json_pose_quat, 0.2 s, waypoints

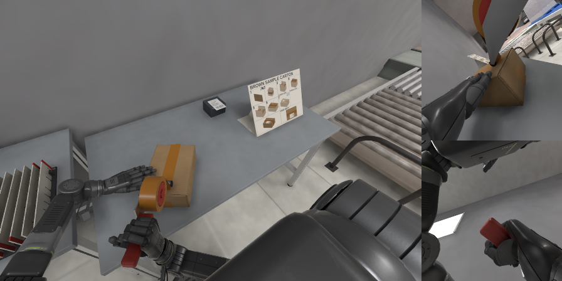R 284 99 244, 58 70 41, -8 -45 89, 0, tips 27 51 114, 21 43 91, 6 33 76, -8 27 73, -20 27 73. L 507 37 47, -1 -43 -90, 3 90 -43, 31, tips 55 -104 74, 27 -145 96, 4 -155 100, -18 -146 96, -40 -123 85. Base. Head -32 46. Camera 59 -42 701, 59 -37 -72, -53 -85 0
{"right": {"position": [0.284, 0.099, 0.244], "rotation": [0.192, 0.243, 0.488, 0.816], "gripper": 0.000, "thumb": [0.027, 0.051, 0.114], "index": [0.021, 0.043, 0.091], "middle": [0.006, 0.033, 0.076], "ring": [-0.008, 0.027, 0.073], "little": [-0.020, 0.027, 0.073]}, "left": {"position": [0.507, 0.037, 0.047], "rotation": [0.002, -0.014, -0.975, 0.220], "gripper": 0.031, "thumb": [0.055, -0.104, 0.074], "index": [0.027, -0.145, 0.096], "middle": [0.004, -0.155, 0.100], "ring": [-0.018, -0.146, 0.096], "little": [-0.040, -0.123, 0.085]}, "base": [0.000, 0.000, 0.000], "head": [-0.560, 0.803]}

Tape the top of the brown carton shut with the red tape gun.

{"right": {"position": [0.225, 0.140, 0.213], "rotation": [0.206, 0.223, 0.499, 0.812], "thumb": [0.030, 0.066, 0.105], "index": [0.020, 0.037, 0.085], "middle": [0.006, 0.032, 0.071], "ring": [-0.008, 0.026, 0.071], "little": [-0.019, 0.025, 0.065]}, "left": {"position": [0.505, 0.038, 0.040], "rotation": [0.004, -0.013, -0.979, 0.205], "gripper": 0.027, "thumb": [0.056, -0.102, 0.075], "index": [0.027, -0.142, 0.099], "middle": [0.004, -0.148, 0.108], "ring": [-0.018, -0.141, 0.101], "little": [-0.039, -0.123, 0.085]}, "base": [0.000, 0.000, 0.001], "head": [-0.558, 0.803]}
